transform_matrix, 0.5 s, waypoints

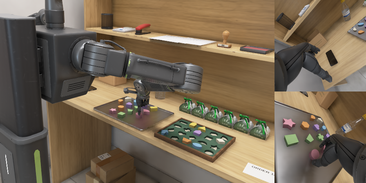R 454 -72 42, -1 -1 -100, 78 63 -1, 31, tips 12 9 105, 13 69 106, 5 37 62, -9 34 56, -18 33 50. L 361 414 281, 0 0 -100, -100 0 0, 81, tips 13 10 103, 18 -89 104, 3 -90 105, -11 -90 102, -24 -88 86. Base. Camera -454 -818 552, 72 61 -33, 66 -75 5
right matrix: -0.628 0.778 -0.005 0.454 0.778 0.628 -0.005 -0.072 -0.001 -0.007 -1.000 0.042; gripper: 0.031; thumb: 0.012 0.009 0.105; index: 0.013 0.069 0.106; middle: 0.005 0.037 0.062; ring: -0.009 0.034 0.056; little: -0.018 0.033 0.050
left matrix: 0.000 -1.000 -0.002 0.361 -1.000 0.000 -0.002 0.414 0.002 0.002 -1.000 0.281; gripper: 0.081; thumb: 0.013 0.010 0.103; index: 0.018 -0.089 0.104; middle: 0.003 -0.090 0.105; ring: -0.011 -0.090 0.102; little: -0.024 -0.088 0.086
base: 0.000 0.000 0.000

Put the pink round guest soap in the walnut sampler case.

right matrix: -0.628 0.778 -0.005 0.454 0.778 0.628 -0.006 -0.072 -0.001 -0.008 -1.000 0.025; gripper: 0.018; thumb: 0.013 0.018 0.105; index: 0.013 0.058 0.106; little: -0.017 0.033 0.050
